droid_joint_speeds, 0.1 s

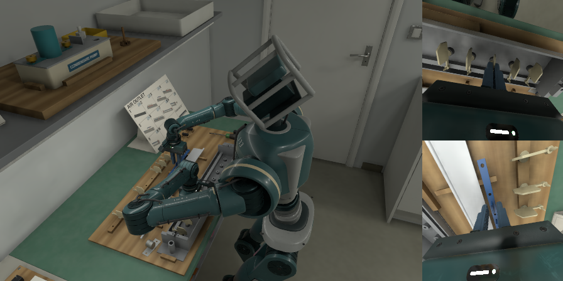R joints 70 34 -81 83 -106 86 -41, 515 -173 869, 0 0 -100, 100 0 0, 19. L joints 81 32 -103 125 73 -80 95, 311 83 881, 0 0 -100, 0 100 0, 2. Torso joints 419. Base. Camera -109 844 1828, 32 -75 -58, -93 -37 -3

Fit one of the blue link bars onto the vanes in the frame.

[0.00, 0.00, 0.00, 0.00, 0.00, 0.00, 0.00, 0.83, 0.00, 0.00, 0.00, 0.00, 0.00, 0.00, 0.00, 1.00, 0.000, 0.000, 0.000, 0.00]
